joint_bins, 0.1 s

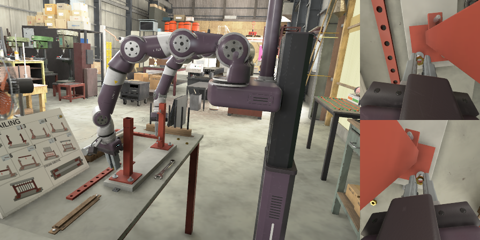R joints 18 84 7 64 21 37 -148, 479 -270 80, -10 26 -96, 93 38 0, 16. L joints 9 86 0 73 30 31 -143, 485 201 79, -8 -27 -96, -96 28 0, 16. Torso joints 886. Base. Camera -32 1077 527, 27 -93 -24, -96 -29 5

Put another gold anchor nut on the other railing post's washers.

128 128 128 128 128 128 128 1 128 129 128 127 128 128 128 1 128 128 128 128
